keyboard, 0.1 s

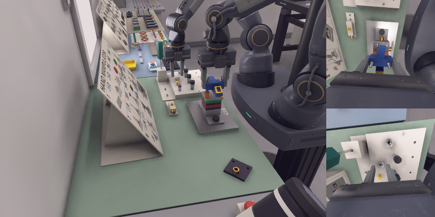R 44 481 991, 0 100 0, 99 0 15, 31. L 157 393 720, 0 100 0, 99 0 13, 62. Base. Camera 1323, -2 56 83, 100 4 0

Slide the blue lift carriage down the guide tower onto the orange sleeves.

L> f4 x10
